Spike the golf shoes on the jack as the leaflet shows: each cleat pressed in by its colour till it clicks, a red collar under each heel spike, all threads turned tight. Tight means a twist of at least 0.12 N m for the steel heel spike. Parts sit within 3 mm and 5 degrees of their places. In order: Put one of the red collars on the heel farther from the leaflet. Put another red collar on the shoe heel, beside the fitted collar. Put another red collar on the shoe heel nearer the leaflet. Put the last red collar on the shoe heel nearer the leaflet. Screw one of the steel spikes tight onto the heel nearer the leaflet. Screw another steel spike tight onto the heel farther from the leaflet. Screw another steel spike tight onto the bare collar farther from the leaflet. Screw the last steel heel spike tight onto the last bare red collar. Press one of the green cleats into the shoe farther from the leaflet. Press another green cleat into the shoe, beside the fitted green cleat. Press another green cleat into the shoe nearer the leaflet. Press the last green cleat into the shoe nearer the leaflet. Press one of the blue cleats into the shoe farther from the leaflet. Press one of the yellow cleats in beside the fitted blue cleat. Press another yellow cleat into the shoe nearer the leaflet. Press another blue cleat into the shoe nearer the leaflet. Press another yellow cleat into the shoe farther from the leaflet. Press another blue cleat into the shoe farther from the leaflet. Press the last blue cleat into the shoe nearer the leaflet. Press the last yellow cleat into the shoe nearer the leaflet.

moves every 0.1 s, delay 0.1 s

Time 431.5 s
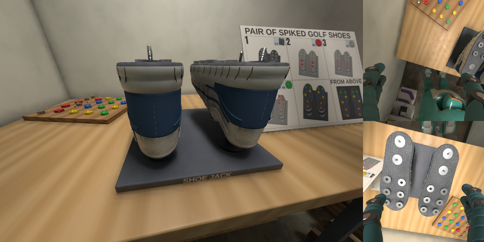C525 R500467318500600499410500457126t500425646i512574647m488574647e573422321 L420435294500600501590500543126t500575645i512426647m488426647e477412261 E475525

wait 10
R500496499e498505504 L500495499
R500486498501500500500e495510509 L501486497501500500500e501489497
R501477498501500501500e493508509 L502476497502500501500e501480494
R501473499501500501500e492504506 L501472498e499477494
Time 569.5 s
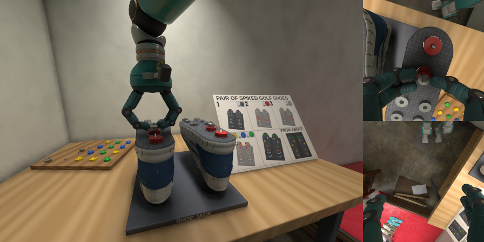C511 R580475257499600500430500572126t500425646i512574647m488574647e607450196 L482516325500600500423500436019t500519630i512482630m488483630e527450265 E546511

L500500500500444500500e501506500
L500501500500444500500
L500500500500445500500
L500500500500445500500e501506501
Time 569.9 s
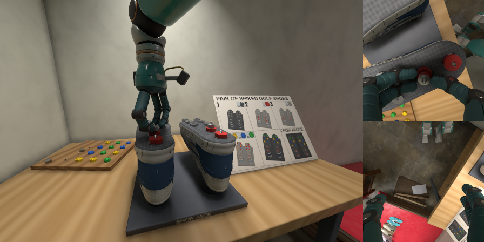C511 R580475257499600500430500572126t500425646i512574647m488574647e607450196 L482517325500600500487500401019t500519630i512482630m488483630e528453265 E546511

L500500500500448500500
L500500500500467500500
hold
hold
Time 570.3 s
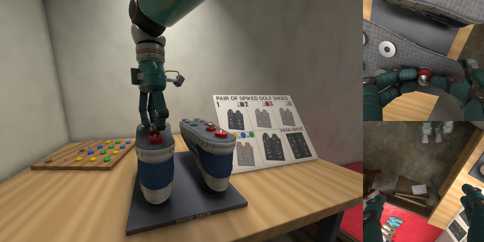C511 R579475257499600500430500572126t500425646i512574647m488574647e607450196 L482516325500600500553500415019t500519630i512482630m488483630e528455266 E546511

L500500500500500500500
hold
Lt500496500i500504500m500504500
Lt500495500i500505500m500505500
Lt500499500
L500500501500501500500t500501499i500505500m500505500
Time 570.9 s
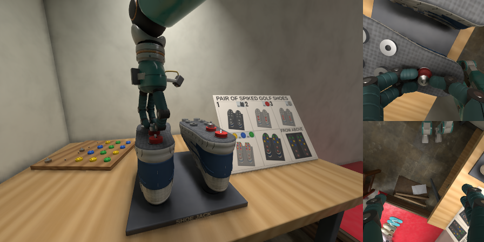C511 R579475257499600500430500572126t500425646i512574647m488574647e607450196 L482516325500600500555500416015t500517630i512485630m488485630e528455266 E546511

L499500501500502500500i500505500m500505500
L500500500500504500500i500505500m500500501
L500500500500507500500i500505500m500499500
L500500500500515500500t500497499i500501499m500501499e499495500
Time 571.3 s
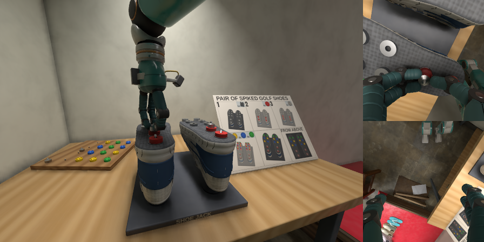C511 R579475257499600500430500572126t500425646i512574647m488574647e607450196 L482516325500600500552500415012t500519629i512490631m488489631e528455266 E546511

L500501500500525500500t500495498i500502498m500504498
L500500499500540500500t500496499
L500500500500552500500t500496499e499493499
L500500500500558500500i500504498
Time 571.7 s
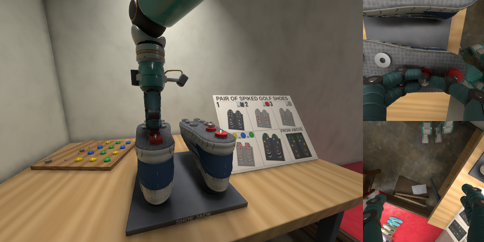C511 R580475257499600500430500572126t500425646i512574647m488574647e607450196 L482517325500600500505500400011t500517629i512489631m488489631e528453265 E546511

L500500500500559500500t500495498m500504498e499492499
L499500500500558500500i500505497m500505498
L499500500499558500500t500494498e498491501
L499500500499559500500t500494497i500506496m500506497
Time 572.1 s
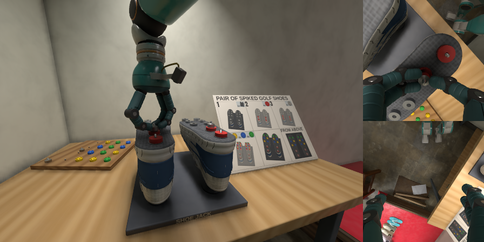C511 R579475257499600500430500572126t500425646i512574647m488574647e607450196 L482516325500600500426500432010t500517629i512489631m488489631e527449265 E546511

L499501501500559500500i500507496e498491501
L499501501500559500500
L499500501500558500500m500507497
L499500501500558500500e496489501
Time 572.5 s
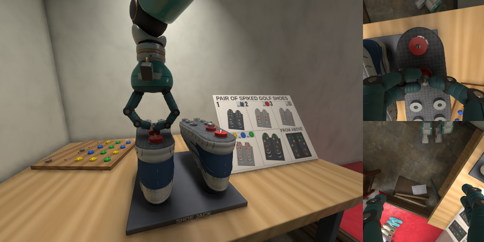C511 R580475257499600500430500572126t500425646i512574647m488574647e607450197 L482516325500600500400500504010t500516629i512489631m488489631e527447266 E546511

L499501501500559500500
L499501502500559500500
L499501502500558500500e498491501
L499501502500559500500
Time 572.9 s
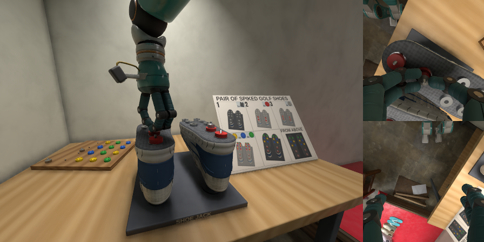C511 R580475257499600500430500572126t500425646i512574647m488574647e607450196 L482517325500600500439500580010t500516628i512489631m488489631e525443266 E546511

L500501502500559500500e496490502
L500501502500558500500
L500501502500558500500e496487500
L500501502500559500500
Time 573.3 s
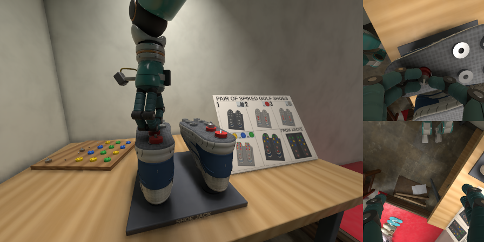C511 R579475257499600500430500572126t500425646i512574647m488574647e607450196 L482517325500600500523500597010t500516628i512489631m488489631e524439266 E546511

L500500502500559500500
L500501502500559500500t500496499m500507496
L500501502500558500500e494486502
L500500502500558499500
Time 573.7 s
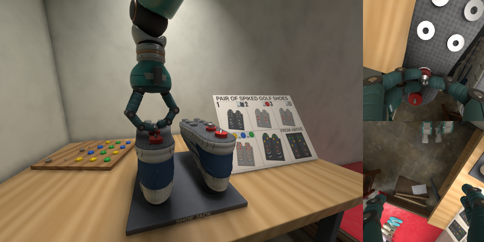C511 R580475257499600500430500572126t500425646i512574647m488574647e607450196 L482517325500600500594501533010t500516629i512489631m488489631e521432266 E546511

L500500502500559499500
L500500501500559500500
L501500501500555500500
L500500501500534500500
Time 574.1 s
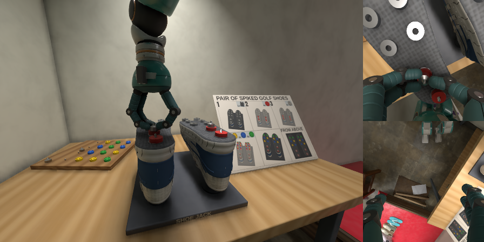C511 R579475257499600500430500572126t500425646i512574647m488574647e607450196 L482516325500600500586500449010t500516629i512490631m488489631e518426267 E546511

L500500501500512500500
hold
Lt500496499i500506496
Li500505497m500505497
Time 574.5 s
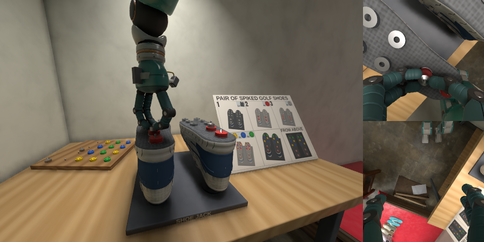C511 R580475257499600500430500572126t500425646i512574647m488574647e607450196 L482516325500600500574500433010t500517629i512490631m488489631e518425268 E546511

Lt500499500i500502499m500502499
L500500500500498500500t500501500i500499500m500499500
L500500501500493500500t500502500i500498500m500498500
L500501501500486500500t500503500i500496500m500496500e500500501
L500501500500469500500t500504500i500496500m500496500
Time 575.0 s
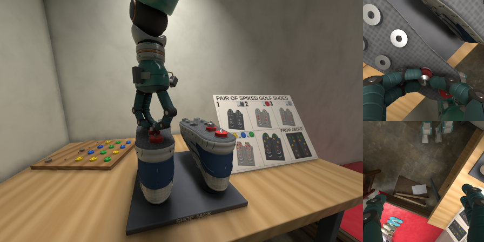C511 R580475257499600500430500572126t500425646i512574647m488574647e607450196 L482516325500600500579500438013t500519629i512489631m488488631e518426268 E546511

L500500499500453500500
L500499500501446500500t500501500i500495500m500496500
L500500500500444500500t500498500
L500501500500444500500t500497500i500497500e506511498
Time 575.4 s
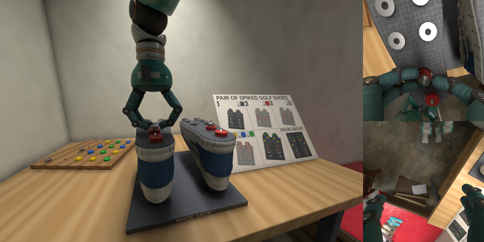C511 R580474257499600500430500572126t500425646i512574647m488574647e607449197 L482516325500600500600500503020t500522629i512484631m488484631e520430267 E546511

L500501500500444500500
L501500500500444500500
L500501500500444500500
L500500500500444500500e504509499
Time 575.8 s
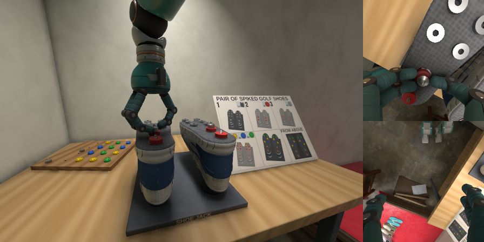C511 R580475257499600500430500572126t500425646i512574647m488574647e607450196 L482517325500600500564500577019t500519629i512482631m488482631e523436266 E546511

L500500500500444500500
L500500500500444500500
L500500500500444500500e503509500
L500500500500444500500
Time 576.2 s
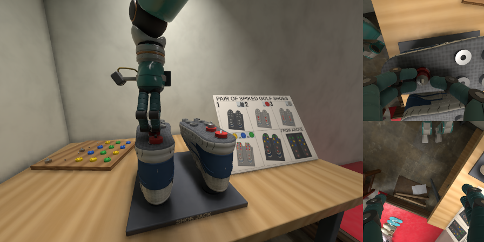C511 R579475257499600500430500572126t500425646i512574647m488574647e607450196 L482517325500600500484500599019t500519629i512482631m488482631e525441266 E546511

L500500500500445500500
L500500500500445500500e502507500
L500500500500444500500
L500500500500444500500
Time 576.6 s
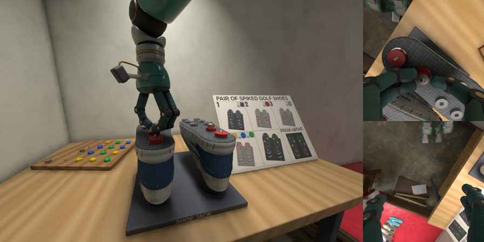C511 R579475257499600500430500572126t500425646i512574647m488574647e607450196 L482517325500600500416500554019t500519629i512482631m488482631e526444265 E546511

L500501499500444500500e501507501
L500500500500444500500
L500500500500444500500
L500500500500444500500e502507500
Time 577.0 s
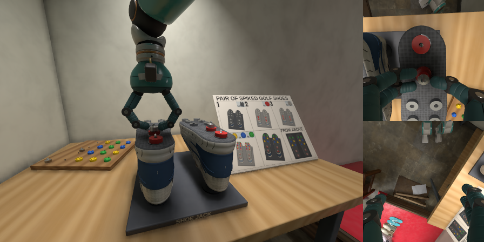C511 R579475257499600500430500572126t500425646i512574647m488574647e607450196 L482517325500600500404500473019t500519629i512482631m488482631e527448265 E546511

L500500500500444500500
L500500500500444500500e501506501
L500500500500444500500
L500500500500444500500e501506500
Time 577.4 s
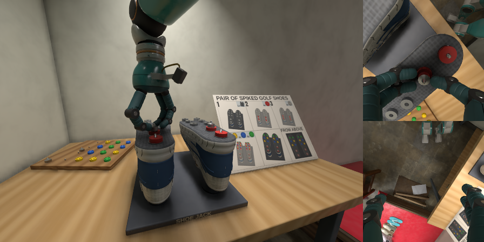C511 R579475257499600500430500572126t500425646i512574647m488574647e607450196 L482516325500600500457500410019t500519629i512482631m488482631e528451265 E546511

L500501500500444500500
L500500500500445500500e501506500
L500501500500448500500
L500500500500467500500
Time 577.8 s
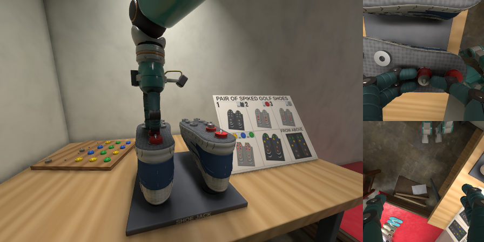C511 R579475257499600500430500572126t500425646i512574647m488574647e607450196 L482517325500600500538500407019t500519629i512482631m488482631e528454266 E546511

L500500500
hold
hold
Lt500496500i500505499m500505499
Lt500495500m500506499
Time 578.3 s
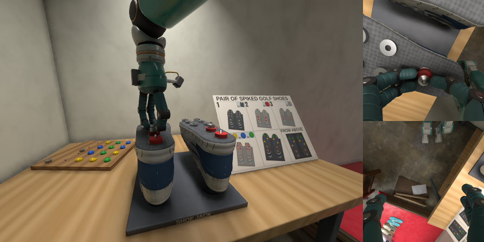C511 R579475257499600500430500572126t500425646i512574647m488574647e607450196 L482517325500600500555500416018t500518629i512483631m488483631e528456266 E546511

L500500500500501500500t500499500i500505499
L500500500500502500500t500501500i500505500m500505500
L499500501500504500500i500505500m500505500
L499500501500507500500m500499500
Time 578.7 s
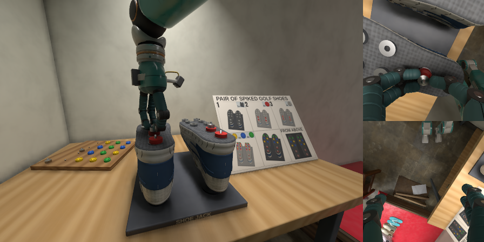C511 R579475257499600500430500572126t500425646i512574647m488574647e607450196 L482517325500600500552500415012t500518630i512489631m488489631e528456266 E546511

L500501500500515500500i500505500e500496499
L500501499500525500500t500497499i500501500m500501500
L500500499500540500500t500495498i500502499m500504499
L500500500500552500500t500493497i500503497m500506498e499493499
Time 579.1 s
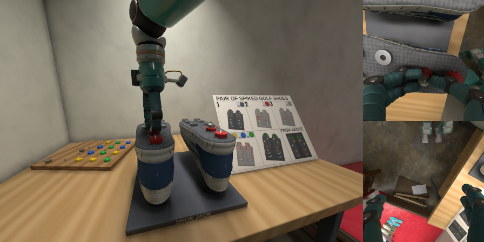C511 R579475257499600500430500572126t500425646i512574647m488574647e607450196 L482517325500600500525500403012t500518630i512490631m488488631e528454266 E546511

L500500500500557500500i500505497
L499500500500559500500t500494497i500505496m500506497e498491501
L499500500500559500500t500494497i500506496
L499500500499558500500
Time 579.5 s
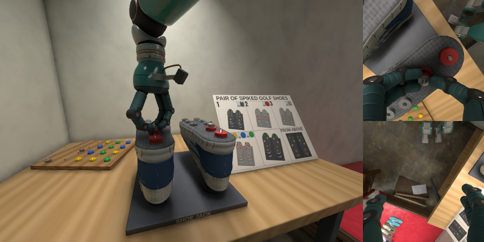C511 R580475257499600500430500572126t500425646i512574647m488574647e607450196 L482517325500600500443500418010t500517629i512490631m488489631e528451265 E546511

L499500501499558500500e498491502
L499500501500559500500
L499500501500559500500e497490501
L499500501500559500500
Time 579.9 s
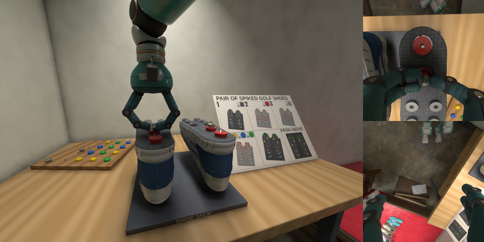C511 R580475257499600500430500572126t500425646i512574647m488574647e607450196 L482517325500600500400500492010t500517629i512489631m488489631e527448265 E546511

L499500501500559500500
L499500501500558500500e497490501
L499500502500558500500
L499500502500559500500
